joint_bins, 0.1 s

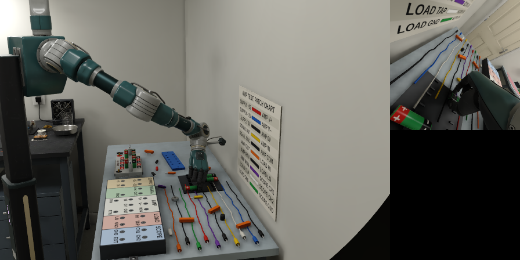R joints 47 48 -73 59 51 -94 132, 457 -453 20, -15 8 -99, -49 -87 0, 6, tips 15 32 125, 15 62 126, 6 44 73, -10 41 65, -21 39 58. Torso joints 891. Base. Camera -447 -1554 627, 61 75 -26, 78 -63 -1

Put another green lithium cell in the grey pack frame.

129 128 129 127 130 127 126 0 128 128 128 128 128 128 128 128 128 128 128 128 128 128 128 128 128 128 128
